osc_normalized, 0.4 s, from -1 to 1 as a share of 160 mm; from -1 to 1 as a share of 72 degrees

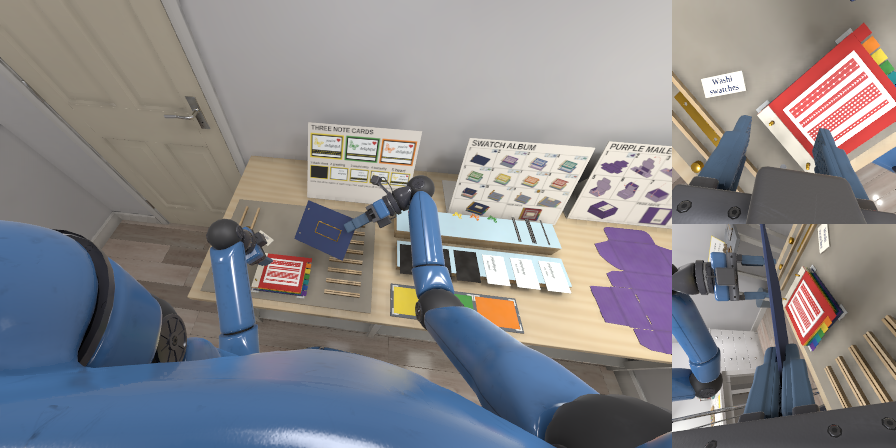R 491 51 217, -42 78 -46, 58 -16 -80, 6. L 399 313 126, 29 -6 -96, -72 -67 -18, 62. Base. Head 11 57. Camera 98 14 843, 53 11 -84, 20 -98 0

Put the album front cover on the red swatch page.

[-0.027, 0.024, -0.007, 0.004, 0.021, -0.004, 0.99, 0.119, -0.055, 0.132, 0.054, -0.083, -0.207, -0.31, 0.000, 0.000, 0.000, 0.000, 0.000]
